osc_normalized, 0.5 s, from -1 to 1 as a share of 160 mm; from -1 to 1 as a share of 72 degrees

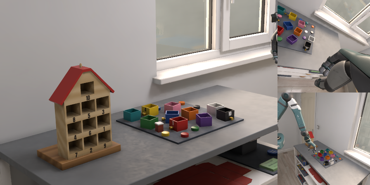R 425 -98 302, -19 6 -98, 94 -29 -20, 19, tips 15 30 125, 21 64 125, 4 64 125. Base. Camera -839 1097 638, 87 -42 -26, -44 -90 -3

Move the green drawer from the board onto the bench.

[0.000, 0.000, 0.000, 0.000, 0.000, 0.000, 0.61, 0.000, 0.000, 0.000, 0.000, 0.000, 0.000, 0.000, 0.000, 0.000, 0.749, 0.001, 0.001]
